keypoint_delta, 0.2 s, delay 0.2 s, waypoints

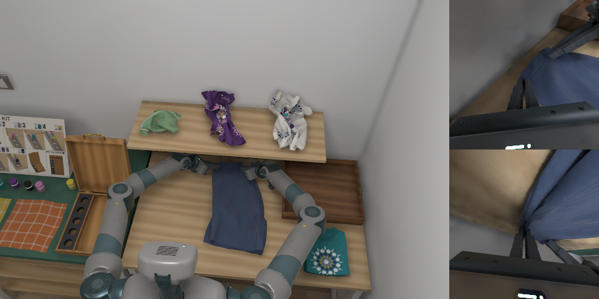R 77 1615 1236, -42 69 59, -85 -7 -53, 6. L -64 1615 1257, 59 69 42, 63 -7 -77, 7. Base. Camera 1637, -1 76 64, 100 1 0

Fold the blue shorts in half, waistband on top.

R502493478491492503501496505 L500483476502497504498491513 B500500500
